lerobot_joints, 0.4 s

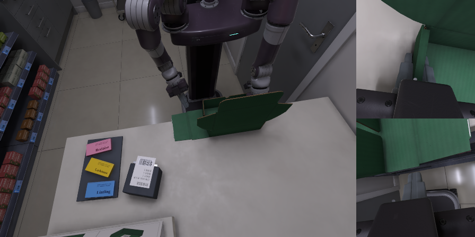R joints 23 45 38 120 -38 -54 13, 362 -197 883, 53 32 -79, 2 -93 -37, 0. L joints -13 39 41 92 18 -24 -5, 500 111 886, 52 0 -85, 0 -100 -1, 13. Torso joints 800. Base. Camera 852 -238 1605, -50 -1 -87, 13 99 -9
{"right_j1.pos": 22.8, "right_j2.pos": 44.7, "right_j3.pos": 38.2, "right_j4.pos": 120.1, "right_j5.pos": -37.7, "right_j6.pos": -54.3, "right_j7.pos": 13.5, "right_grip.pos": 0, "left_j1.pos": -13.4, "left_j2.pos": 39.3, "left_j3.pos": 40.6, "left_j4.pos": 92.4, "left_j5.pos": 17.6, "left_j6.pos": -24.1, "left_j7.pos": -4.9, "left_grip.pos": 14, "t1.pos": 800.3, "forward.pos": 0.0, "left.pos": 0.0, "turn_left.pos": 0.0}

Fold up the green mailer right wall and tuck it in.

{"right_j1.pos": 23.0, "right_j2.pos": 45.1, "right_j3.pos": 38.8, "right_j4.pos": 119.9, "right_j5.pos": -37.2, "right_j6.pos": -55.1, "right_j7.pos": 12.7, "right_grip.pos": 0, "left_j1.pos": -13.6, "left_j2.pos": 40.7, "left_j3.pos": 42.2, "left_j4.pos": 91.5, "left_j5.pos": 16.7, "left_j6.pos": -28.0, "left_j7.pos": -3.6, "left_grip.pos": 4, "t1.pos": 799.6, "forward.pos": -0.1, "left.pos": 0.0, "turn_left.pos": 0.0}
